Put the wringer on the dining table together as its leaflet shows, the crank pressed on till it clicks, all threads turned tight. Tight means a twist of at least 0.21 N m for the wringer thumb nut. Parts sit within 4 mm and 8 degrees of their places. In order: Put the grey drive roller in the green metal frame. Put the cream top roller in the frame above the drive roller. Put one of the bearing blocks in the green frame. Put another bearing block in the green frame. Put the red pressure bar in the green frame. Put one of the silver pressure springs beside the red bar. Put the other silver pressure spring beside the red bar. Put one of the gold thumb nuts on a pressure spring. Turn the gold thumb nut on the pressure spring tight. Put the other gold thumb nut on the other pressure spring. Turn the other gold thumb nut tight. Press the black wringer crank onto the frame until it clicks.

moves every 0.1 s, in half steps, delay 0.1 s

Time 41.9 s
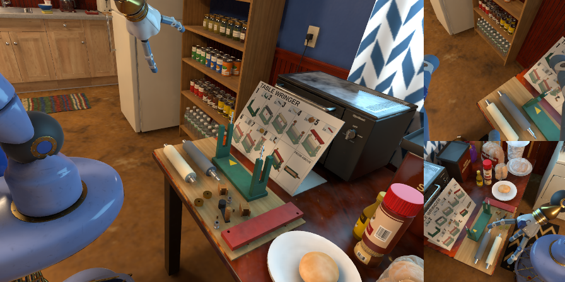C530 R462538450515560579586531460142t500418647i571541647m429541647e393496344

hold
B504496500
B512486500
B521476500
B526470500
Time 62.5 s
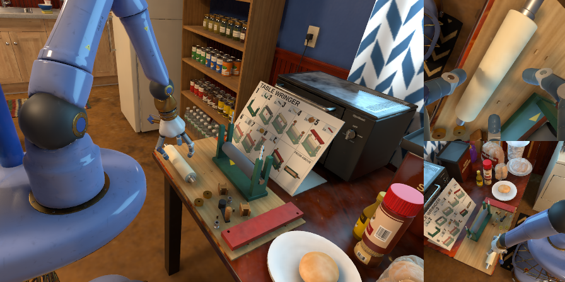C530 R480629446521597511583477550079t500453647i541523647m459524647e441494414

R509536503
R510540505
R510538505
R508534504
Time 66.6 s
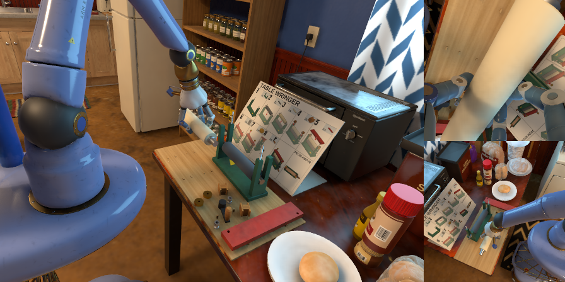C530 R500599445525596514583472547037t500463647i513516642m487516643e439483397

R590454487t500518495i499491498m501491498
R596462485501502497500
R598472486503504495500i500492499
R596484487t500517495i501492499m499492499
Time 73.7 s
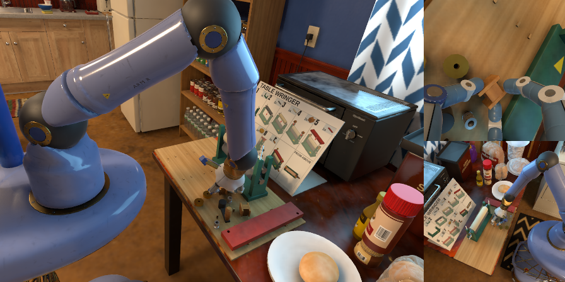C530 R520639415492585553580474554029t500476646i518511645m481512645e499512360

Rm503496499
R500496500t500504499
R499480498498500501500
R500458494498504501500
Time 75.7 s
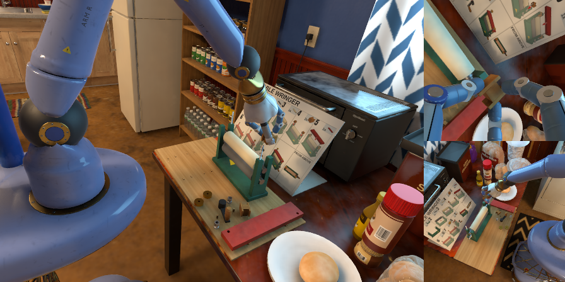C530 R548589413546584528578477441027t500477646i517510644m481511646e459482375

R499548498500500500500
R497534499
R498518501m505495498
hold
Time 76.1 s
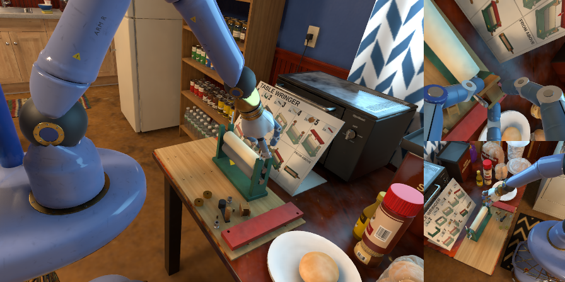C530 R548598413547584528577477441028t500477646i517510644m480511647e467485373

hold
hold
R498504501496496495500
R498508501493494490500
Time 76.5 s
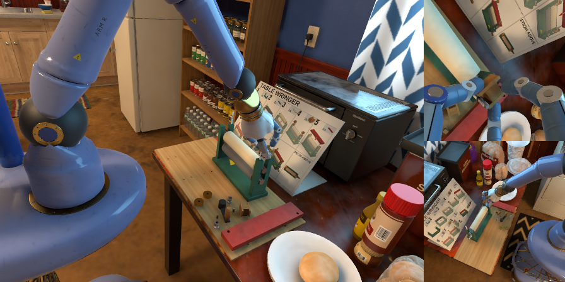C530 R548598413547584528577476441028t500477646i517510644m481511647e468485373

R500512500493496492500
R498514501
R500512500
R500510500
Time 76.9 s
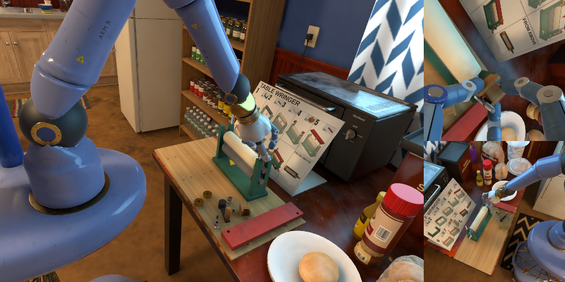C530 R548601413550582526578470444028t500477646i517510644m481511647e470486372

hold
R500502500
hold
hold
R500510500
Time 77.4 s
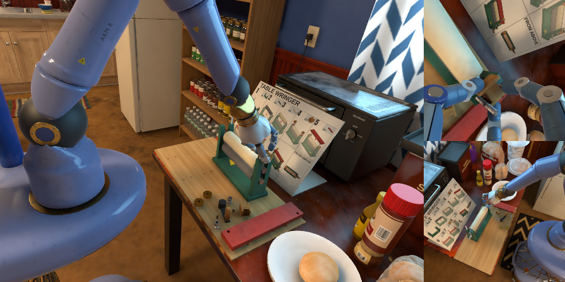C530 R548602413550582526578470444028t500477646i517510644m481511647e471487371

R500520500
R500522500
R500518500
R500510500
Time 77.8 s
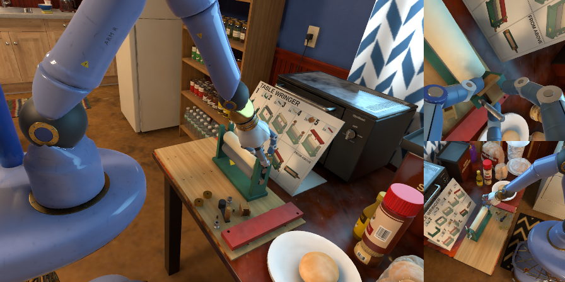C530 R548606413550582526578470444028t500476646i517510644m481511647e475489370

hold
hold
hold
R500500500t500502500m502497499
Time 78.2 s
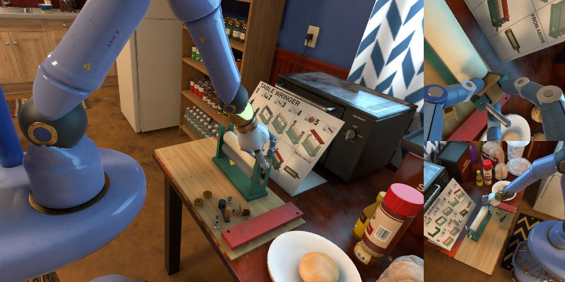C530 R548607413550582526577470444028t500477646i517510644m481511647e476490369

R500502500t500499500m500499500
Ri501501500m499501500
R497498499t500498500i502501500m498501500
R497496499t500498500i503502500m498501500
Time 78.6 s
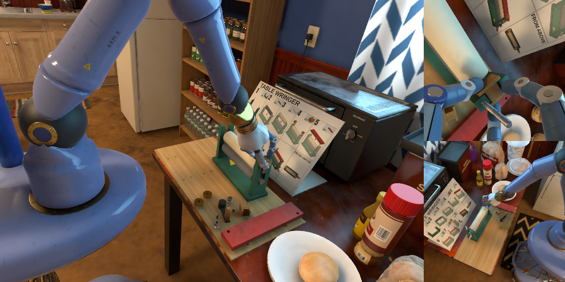C530 R548608413550582526577470444029t500475647i517510644m480511647e476490369

R495492497t500497500i503502500m497501500
R487478493500498500500i503502501m496502500
R481460487498496501500i504502502m497502500
R481438472494484506500t500498500i505503502m497502500
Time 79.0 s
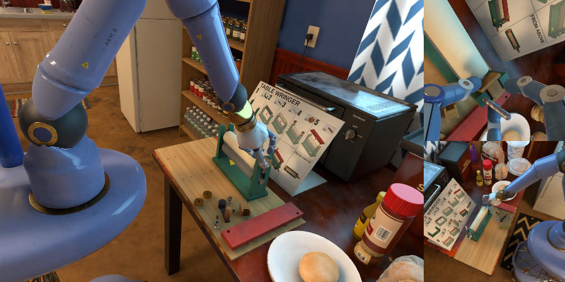C530 R546605412550582527578470445036t500472647i520512645m477513647e473488368

R483424459486470510500i505502501
R486450433481456514500i503502501
R488490414480444517500i502501500e500498473
R492540419483436518500
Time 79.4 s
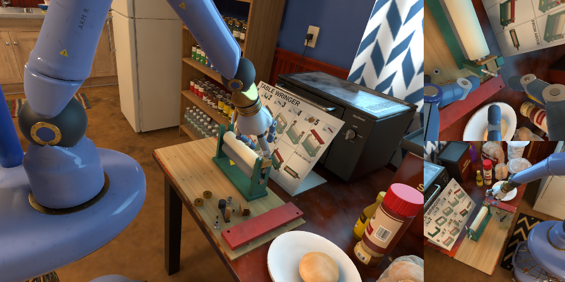C530 R542592403539588528589472465043t500471647i525514646m474515647e460481368

R492578442485432519500
R496600468489432520500
R496606487495434516500
R494606500500442513500
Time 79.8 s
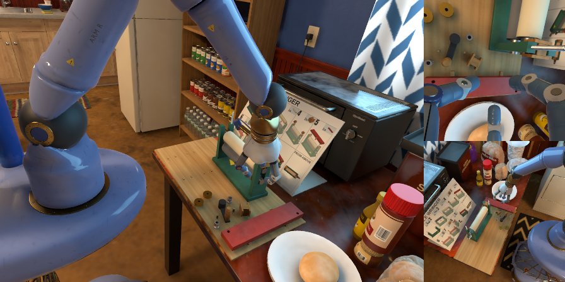C530 R539607390510594532597484516044t500470647i525515646m474515647e476489362

R494600508504450511500
R495582510502466508500
R495556512501482504500
R496528508
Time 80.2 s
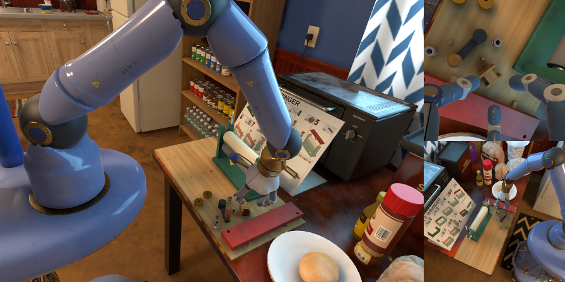C530 R537629391490594533585491551044t500470647i526515646m474515647e494505359

R501508502
hold
hold
hold
hold
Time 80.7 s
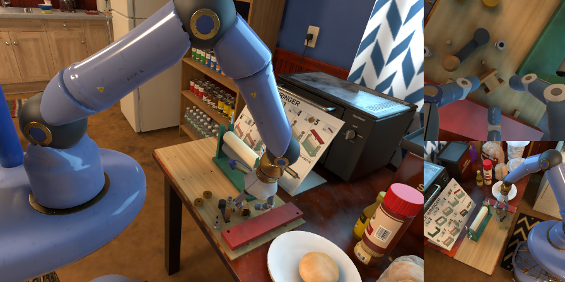C530 R537632392488594533584492554044t500470647i526515646m474515647e496508359

R497514505
R497530509t500503500i498499500m503498500
R497532511t500502500m503498499
R497526509t500505499i495497499m507496498
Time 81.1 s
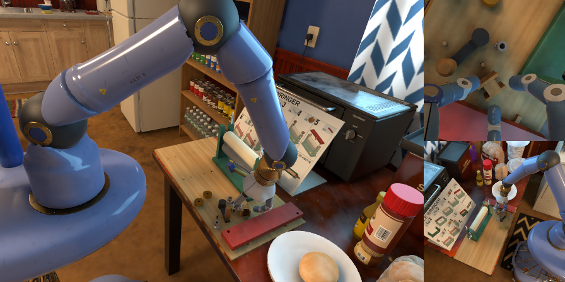C530 R537637394488594533584492554041t500472647i525514646m475514647e498510360

R497514505t500503500i497498500m503499500
Rt500503499i497498499m503498499
Rt500500501i500500501m499500501
Rt500502499i498499499m503498499
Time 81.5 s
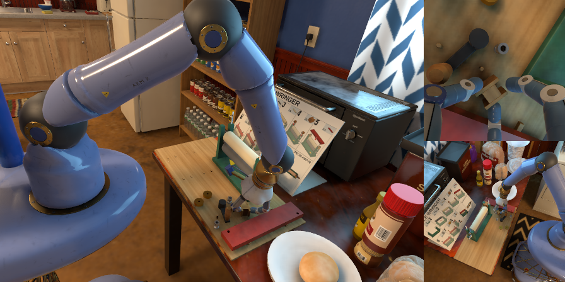C530 R536639395488594533584492554033t500475646i521512646m479512646e500513360

Rt500504499i496498499m505497499
Ri495497498
Rm504497498
Rt500503499m504496498
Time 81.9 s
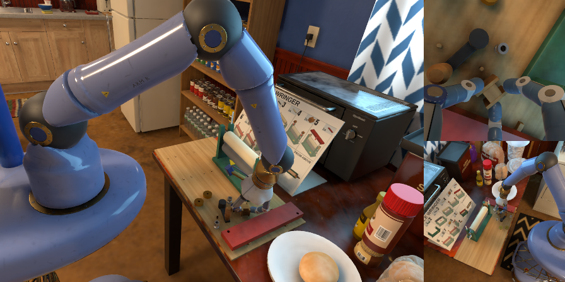C530 R536639395488594533584492554029t500476646i518510645m481512646e500513360

Rt500504499
hold
R500496500m503496499
R499478496
R497454490
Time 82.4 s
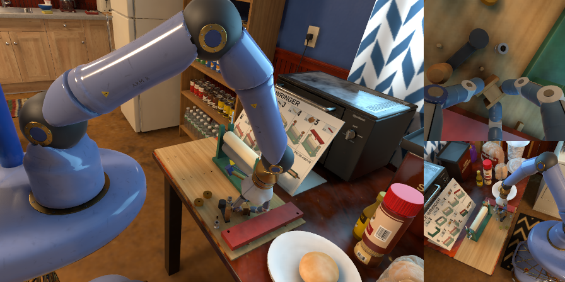C530 R536639395488594533584492554027t500477646i517510644m481512646e499512360

R495426483
R490408482500496500500
R486400494497484499500t500503499i499500500m503494498
R483398507494472495500
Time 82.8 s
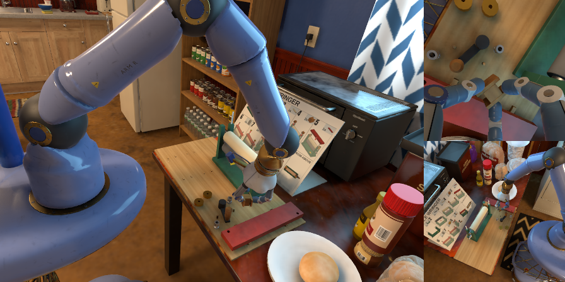C530 R535627392489594533584491554027t500477646i517510644m481512646e491502359

R484402528491454492500
R483406547491438490500
R484418564489430493500
R484434572490426495500
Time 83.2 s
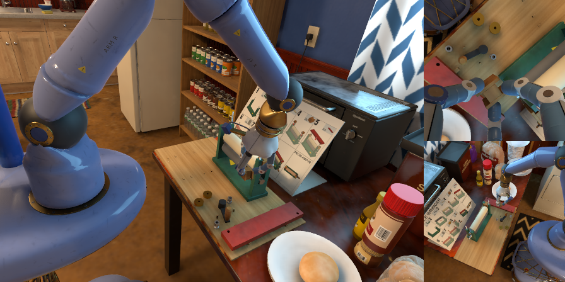C530 R531602397485596524560490579027t500477646i516510644m481512646e479491364

R487446579491424497500
R486456582491424499500
R487466581494426500500
R488470583494426502500
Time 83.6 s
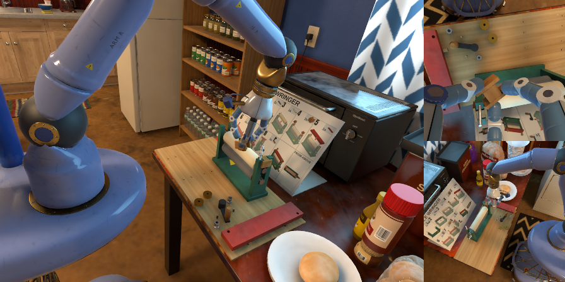C530 R529591410480598509515494599027t500477646i516510644m480511646e477491372

R487476588495426504500
R485482595497428505500
R485486601498430507500
R486490605498436507500
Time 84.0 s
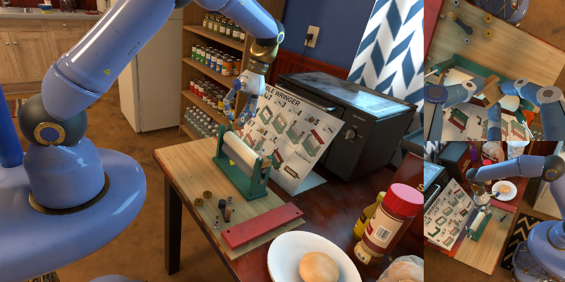C530 R526584429478597493458498591027t500477646i516510644m480511646e482498384

R487496609500446506500
R486506605501462504500
R488522590501480502500
R491536574499494503500
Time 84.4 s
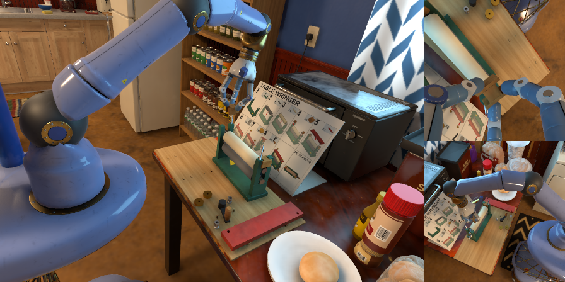C530 R523583454479596481421495561027t500477646i516510644m480511646e487512402

R498550542496500508500
R503558516495500512500
R505550503495500512500
R504536499496502508500
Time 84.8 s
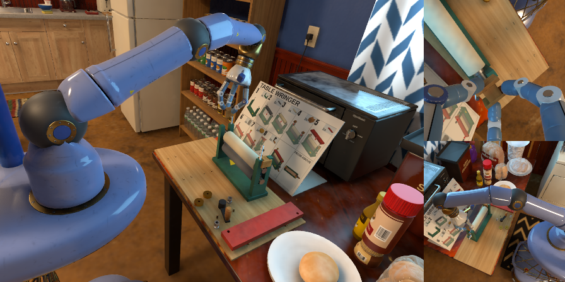C530 R521593465474594477420492559027t500477646i516510644m480511646e488529414

R500520500
R500506500
R500500500500500500500
hold
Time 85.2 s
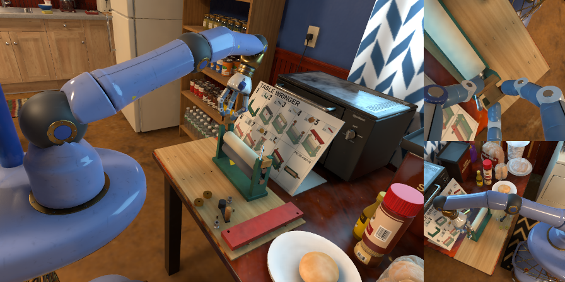C530 R522598465471593476420490560027t500477646i516510644m480511646e489535416

hold
R502504499503496503500
R504510499504494505500
R504512499503496503500
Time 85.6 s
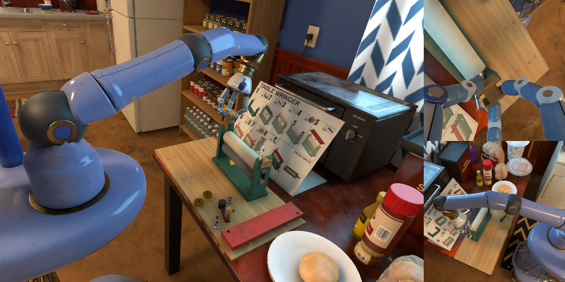C530 R522598465470592476420489559027t500477646i516510644m480511646e490536416

R500512500
R500512500
R500512500
hold
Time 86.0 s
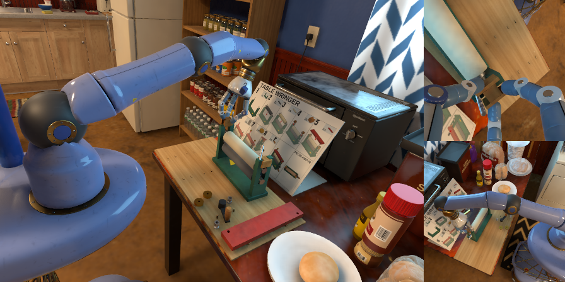C530 R522601465469592477419487557027t500477646i516510644m480511646e490538416

hold
hold
R500510500
R500520500
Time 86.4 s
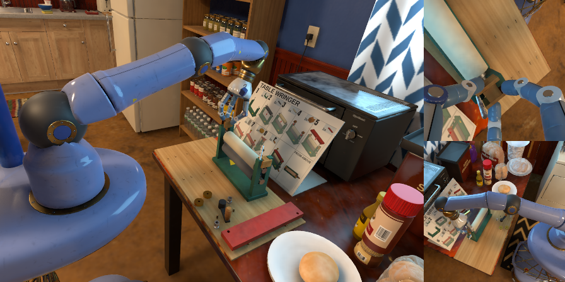C530 R522602465469592477419487557027t500477646i516510644m480511646e490538416

R500522500
R500518500
R500510500
hold
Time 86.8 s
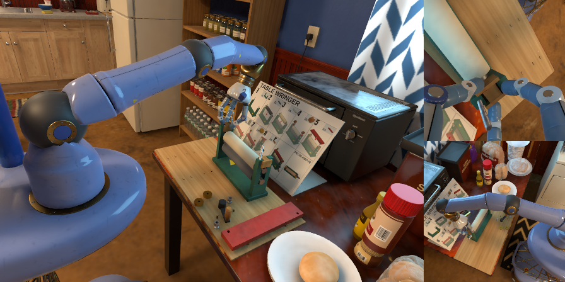C530 R522607465469592477419487557027t500477646i516510644m480511646e491539416

hold
Rt500501500m502497499
R500502500t500499500m501500500
Ri501501500m499501500
